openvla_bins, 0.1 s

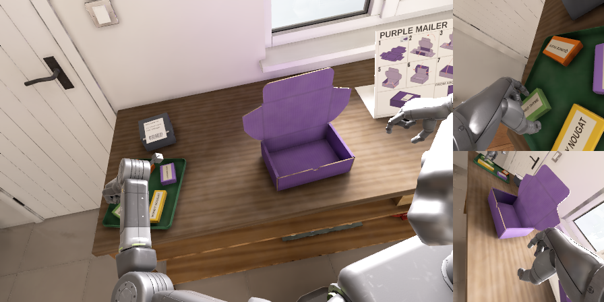R 499 -46 776, 3 58 81, -84 -42 34, 33, tips 15 14 124, 15 80 125, 6 44 74, -10 40 66, -21 39 60. L -324 170 895, -1 80 60, 84 33 -43, 43, tips 15 -6 125, 15 -84 125, 7 -44 74, -10 -41 66, -22 -39 59. Base. Camera 770, -14 -64 -75

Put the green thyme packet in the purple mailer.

128 128 128 128 128 128 89 128 128 128 128 128 128 128 128 128 128 128 128 128 128 128 128 129 129 128 128 128 99 128 126 128 128 130 128 128 128 128 128 128 128 128 128 128 128 128 128
